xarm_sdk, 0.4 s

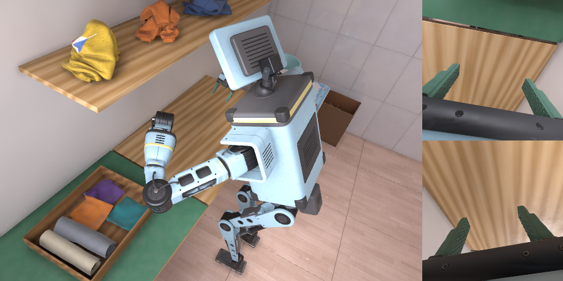R 424 -259 203, 24 24 -94, -97 0 -24, 80. L 449 248 199, 23 -17 -96, 97 0 24, 104. Base. Camera -134 970 1149, 31 -65 -69, -85 -51 10
right.set_servo_cartesian([424.5, -259.2, 202.6, -165.5, 13.2, -86.5])
right.set_gripper_position(616)
left.set_servo_cartesian([448.9, 248.1, 198.6, 166.2, 9.3, 87.5])
left.set_gripper_position(804)
base.move(0.0, 0.0, 0.0)

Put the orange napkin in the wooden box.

finish()
